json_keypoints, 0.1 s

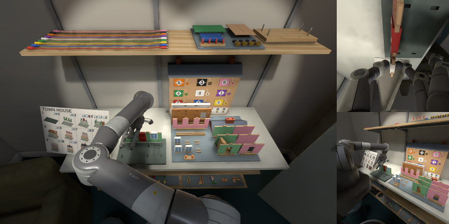R 665 182 116, 6 40 -91, -96 27 6, 13, tips 0 -21 175, 30 94 176, 0 15 178, -30 101 174. Base. Camera 18 133 889, 68 -21 -70, -30 -96 0
{"arm": {"points": [657.1, 133.4, 225.5, 680.7, 177.1, 115.0, 648.6, 186.3, 116.9], "thumb": [0.0, -21.4, 175.1], "index": [30.3, 94.3, 175.8], "middle": [0.0, 15.3, 177.8], "ring": [-30.3, 100.9, 174.4]}, "base": [0.0, 0.0, 0.000]}

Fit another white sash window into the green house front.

{"arm": {"points": [657.1, 133.4, 225.7, 685.6, 175.7, 115.0, 643.7, 187.7, 117.3], "thumb": [0.0, -25.7, 175.0], "index": [30.3, 113.9, 165.0], "middle": [0.0, 22.0, 177.8], "ring": [-30.3, 116.9, 163.6]}, "base": [-0.1, 0.0, 0.000]}
